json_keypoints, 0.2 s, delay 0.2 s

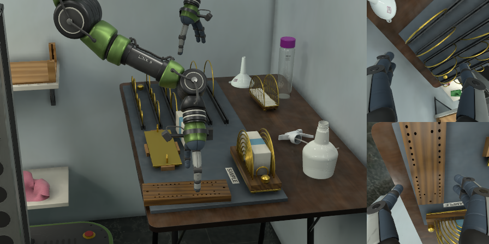R 446 -440 78, 0 0 -100, 6 100 0, 103, tips 0 -61 146, 12 60 147, -12 60 147. L 570 307 189, 4 2 -100, -66 -75 -3, 126, tips 0 75 145, 12 -74 147, -12 -74 147. Base. Camera 180 -1815 888, 15 89 -43, 99 -17 1
{"right": {"points": [445.5, -439.8, 197.5, 441.9, -501.2, 77.5, 449.5, -378.3, 77.6], "thumb": [0.0, -60.7, 145.9], "index": [11.5, 59.5, 146.7], "middle": [-11.5, 59.5, 146.7]}, "left": {"points": [565.4, 305.5, 308.7, 521.7, 252.3, 186.3, 617.6, 362.4, 191.3], "thumb": [0.0, 75.2, 145.4], "index": [11.5, -74.1, 146.5], "middle": [-11.5, -74.1, 146.5]}, "base": [0.0, 0.0, 0.000]}

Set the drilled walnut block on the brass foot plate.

{"right": {"points": [445.9, -438.6, 167.2, 442.3, -500.1, 47.2, 449.8, -377.0, 47.2], "thumb": [0.0, -61.0, 145.9], "index": [11.5, 59.6, 146.7], "middle": [-11.5, 59.6, 146.7]}, "left": {"points": [565.3, 305.5, 308.6, 521.6, 252.3, 186.1, 617.6, 362.4, 191.2]}, "base": [0.2, -0.3, 0.000]}
